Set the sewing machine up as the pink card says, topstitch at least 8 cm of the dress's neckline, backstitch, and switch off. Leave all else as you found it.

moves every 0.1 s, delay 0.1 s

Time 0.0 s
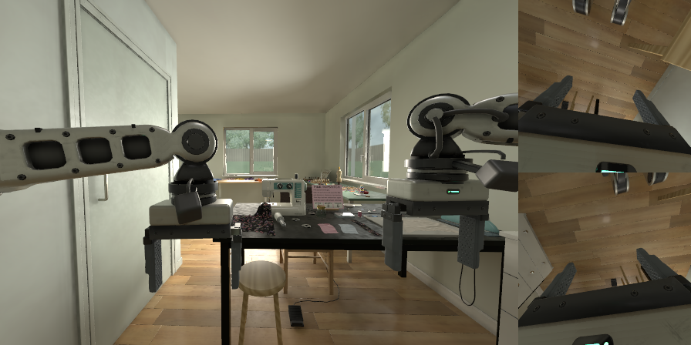C502 R565537316500600500400500495110e607500260 L475546317500600500400500494110e413504282 E497503

hold
R500498500 L500498500
R500492500e500492500 L500492500e500492500
R500484500e500484500 L500484500e500484500
R500478500e500479500 L500478500e500478500
R500474500e499477500 L500474500e501477499
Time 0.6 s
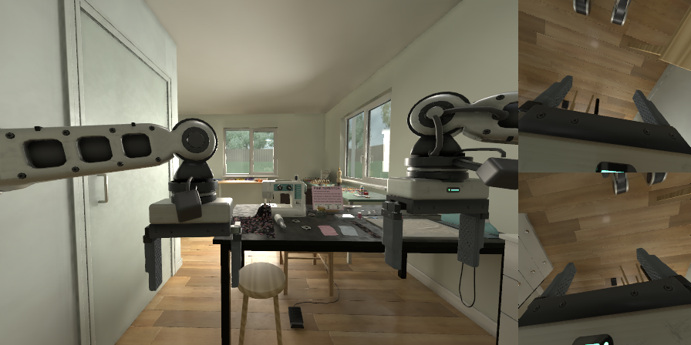C502 R565536316500600500400500495110e607501260 L475545317500600500400500494110e413505282 E497503

R500475500e499477500 L500475500e501478500
R500477500e500478500 L500477500e500479500
R500480500e500479500 L500480500e500479500
R500479500e500479500 L500479500e500479500
R500479500e500479500 L500479500e500479500
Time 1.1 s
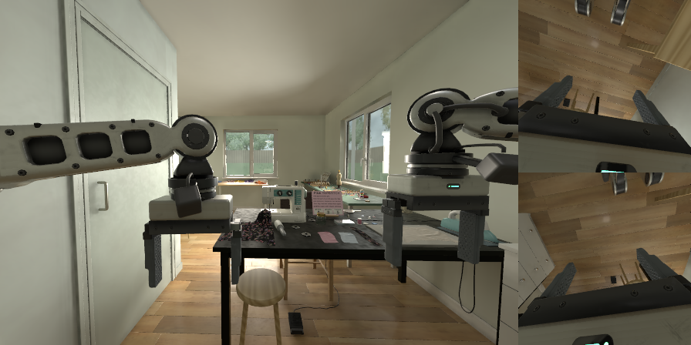C502 R565535316500600500400500495110e607500260 L475544317500600500400500494110e413504282 E497503

R500479500e500479500 L500479500e500479500
R500480500e500480500 L500480500e500479500
R500483500e501481500 L500483500e499481501
R500490500e502485500 L500490500e499485501
hold
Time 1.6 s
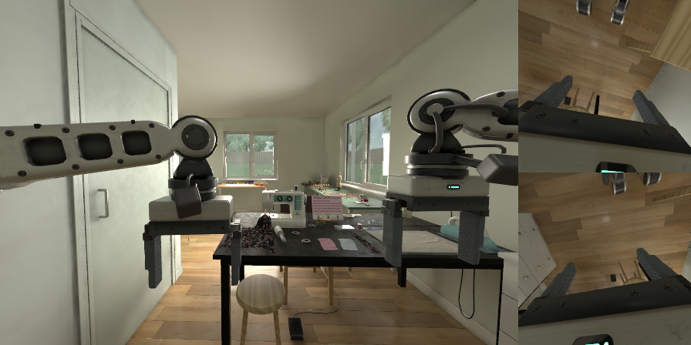C502 R565536316500600500400500495110e607500260 L475545317500600500400500494110e413505282 E497503

L500500500
hold
hold
hold
hold
L500500501500502500500
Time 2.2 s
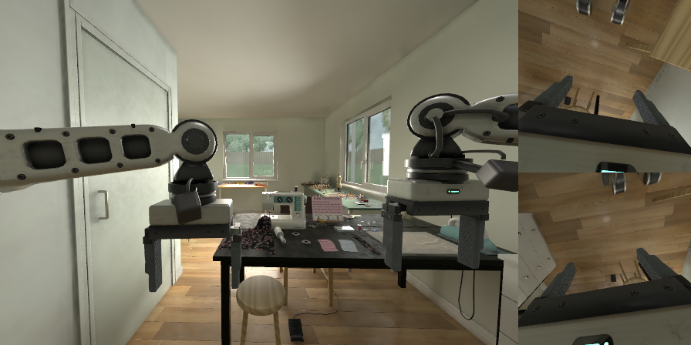C502 R565537316500600500400500495110e607500260 L475546317500600500400500494110e413504282 E497503

L499501502501504500500
L497502504502507500500
L496503505503510501500
L495504507504513501500
L494504509505516501500
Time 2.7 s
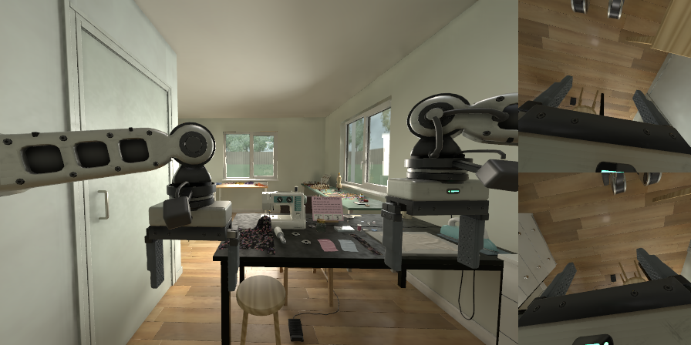C502 R565537316500600500400500495110e607500260 L474547318499600503400499507110e412505282 E497503

L493505510506519502500
L492506511507522503500
L491505513508525504500
L491505514508527505500
L490505515509528506500
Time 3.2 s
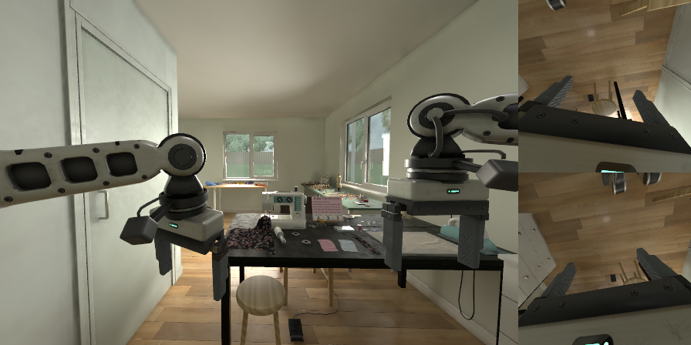C502 R565537316500600500400500495110e607500260 L470549324498599516411491544110e408509283 E497503

L489505515510530507500e489514501
L489504516511531509500e488515501
L488503517511532511500e489514500
L488501517511533513500e489513499
L487500517511533515500e488514498
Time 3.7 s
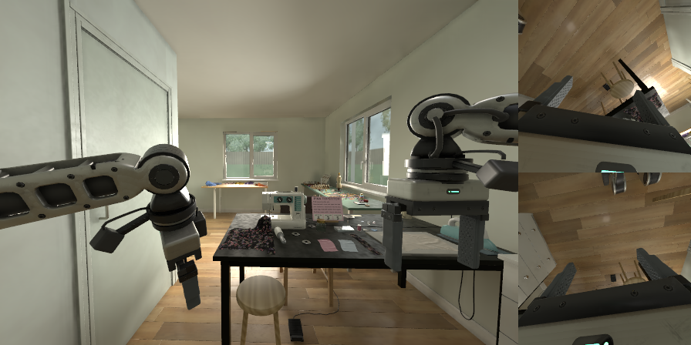C502 R565537316500600500400500495110e607500260 L464552333497593535451468581110e402515283 E497503

L487499516512532517500e488515498
L487498516512532518500e488515497
L487496516512531520500e488513496
L486495515512530522500e489512495
L487494513512528523500e489513495
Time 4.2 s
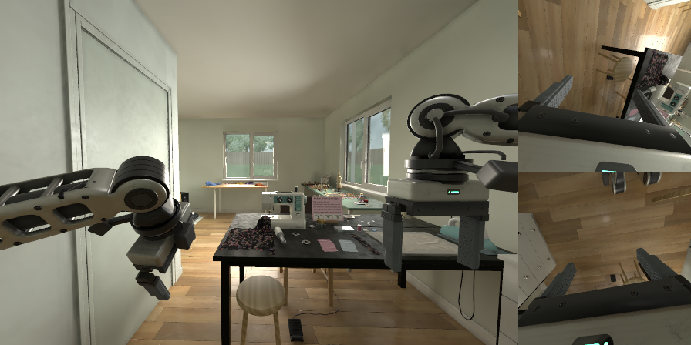C502 R565537316500600500400500495110e608500260 L457551341495582557516444582110e396523281 E497503

L487493512511526524500e489514495
L486492510511524525500e489513494
L487491509510522525500e490512494
L488490508510520524500e491511494
L489490507509518524500e492509494
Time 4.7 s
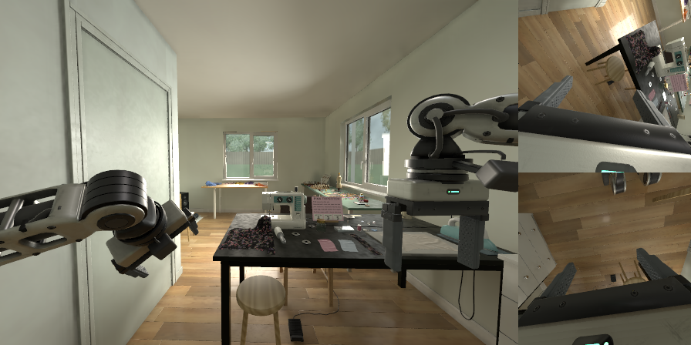C502 R565537316500600500400500495110e608500260 L450546347492566575571451550110e391530279 E497503

L489490505508515523500e492509494
L489490504508513522500e494509495
L490491503507511521500e494508495
L492492502506509519500e494506495
L493493502505507516500e496504496
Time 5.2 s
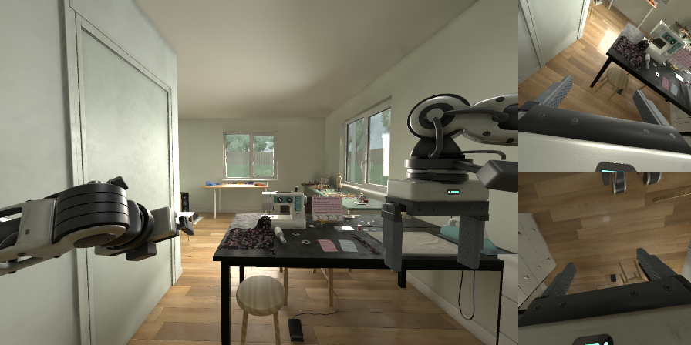C502 R565537316500600500400500495110e608500260 L444541349489550586595480524110e387534275 E497503

L495493501504506513500e497504497
L495494501503505510500e497505497
L496496500502503508500
L498498500501502505500
L500499500501501502500
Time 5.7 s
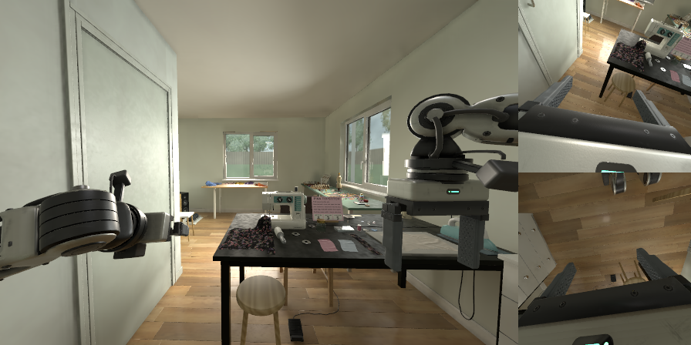C502 R565537316500600500400500495110e608500260 L442538350487543589599499514110e385536274 E497503

hold
hold
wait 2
R500501501
R499503502500501500500
R497505503500503500500e501503505
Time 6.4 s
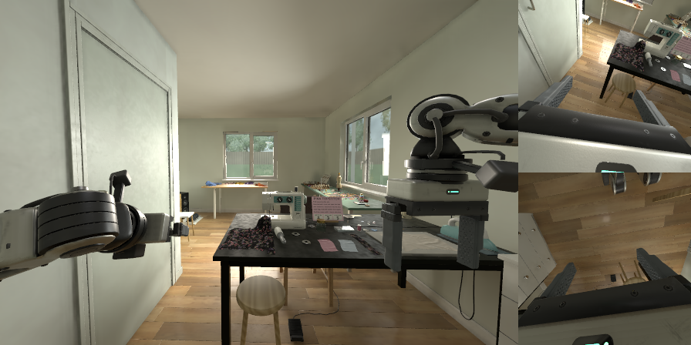C502 R565537316500600500400500495110e607500260 L442538350487542590599500514110e385536273 E497503

R495508504501504500500e501505507
R494510506501505500500e501507508
R493513507501506500500e501509510
R492515508501508501500e502510511
R491517508502509501500e503512512
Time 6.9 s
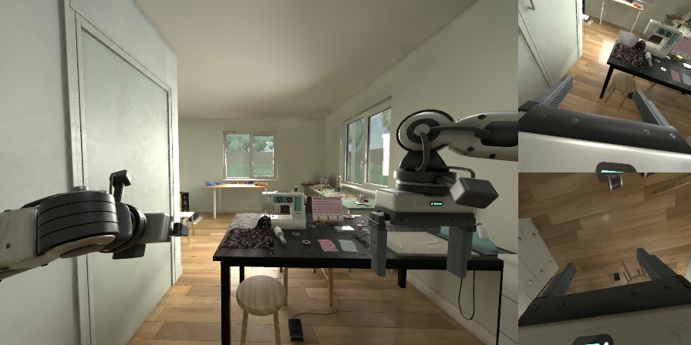C502 R562542319500600501400500504110e608503264 L442538350487542590599500514110e385536273 E497503

R489519509502510502500e503514513
R488521510502511503500e503517514
R487522510503513503500e503519514
R486523509503514504500e503521514
R485523509503515505500e504523514
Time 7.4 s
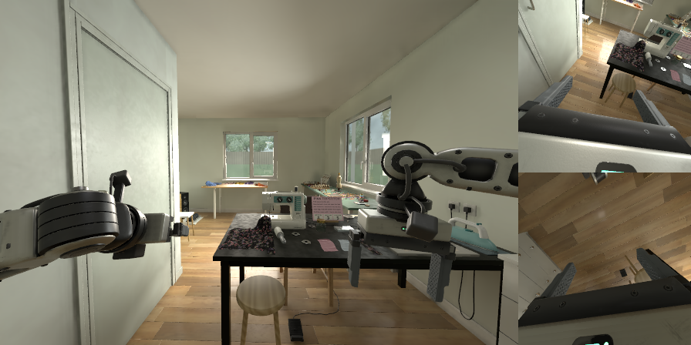C502 R555553324497600506403495525110e609510271 L442538350487542590599500514110e385536273 E497503

R484524510503517507500e504524513
R484524509503518508500e504525511
R484523508503519509500e505528509
R484522507503521510500e505529508
R485522507502522511500e505530506
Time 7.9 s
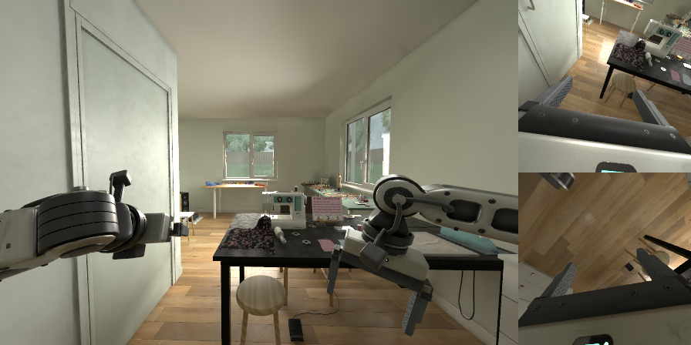C502 R547566328486598514418481554110e611523278 L442538350488542590599500514110e385536273 E497503

R486521507502523512500e506531503
R488519507502524513500e507532500
R489516506501525515500e506531498
R490515506500526515500e506528496
R492514505500526516500e506527493 Le500501500
